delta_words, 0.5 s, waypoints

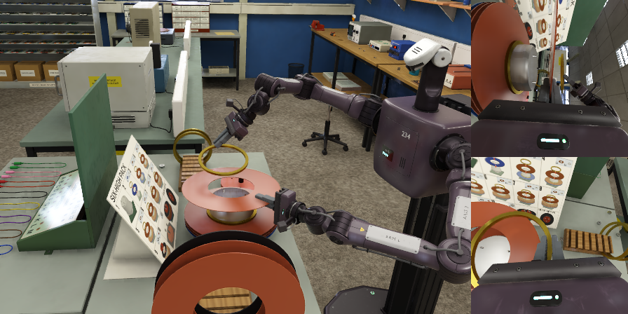R -56 589 1332, -70 71 -5, -26 -20 94, 9. L 90 670 1082, -77 5 64, -1 -100 6, 2. Base. Camera 1680, 1 44 90, 100 -2 0

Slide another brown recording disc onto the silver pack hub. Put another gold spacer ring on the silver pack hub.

R right 26 down 74 near 64 tipnear 10 tipright 1 close 9 L right 2 down 49 away 15 tipaway 4 tipleft 1 close 2 B501500500
